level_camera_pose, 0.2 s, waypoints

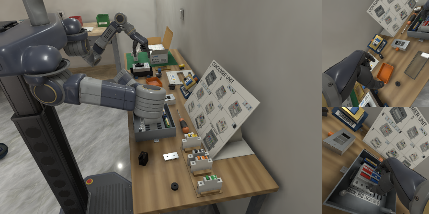R -62 587 825, 1 100 1, 99 -1 15, 27, tips 14 15 124, 15 69 125, 6 45 63, -10 43 56, -22 42 51. L -131 430 1211, 1 100 0, -97 1 26, 49, tips 15 -3 124, 15 -91 126, 6 -44 74, -10 -40 66, -21 -39 60. Base. Camera 656, -2 56 83, 100 4 0
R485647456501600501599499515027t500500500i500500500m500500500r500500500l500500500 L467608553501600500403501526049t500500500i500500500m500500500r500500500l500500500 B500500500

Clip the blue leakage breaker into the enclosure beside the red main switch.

R484646456501600500599499516012t502524496i503479494l501500501 L468608553500600500404500527049l500499500 B500499500
